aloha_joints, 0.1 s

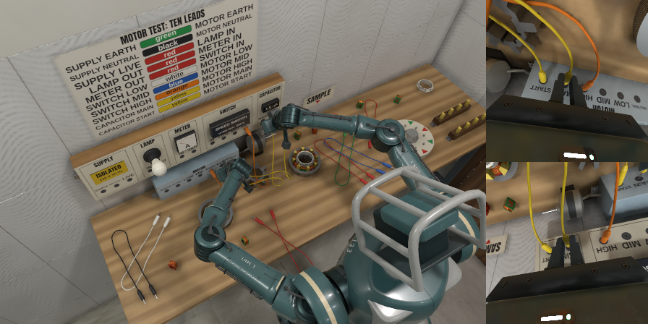R joints 102 6 -99 58 76 -68 55, 676 -19 194, 57 1 -82, -2 100 0, 11. L joints 90 32 -103 80 61 -57 62, 654 174 61, 57 1 -82, -3 100 0, 11. Torso joints 368. Base. Camera -83 477 1288, 50 -26 -83, -47 -88 -1
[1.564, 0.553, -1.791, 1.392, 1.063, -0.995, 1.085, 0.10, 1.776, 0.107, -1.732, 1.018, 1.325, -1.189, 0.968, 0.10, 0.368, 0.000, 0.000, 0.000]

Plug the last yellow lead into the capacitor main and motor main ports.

[1.560, 0.542, -1.787, 1.362, 1.072, -0.988, 1.066, 0.00, 1.768, 0.090, -1.728, 0.975, 1.328, -1.181, 0.941, 0.00, 0.368, 0.000, 0.000, 0.001]
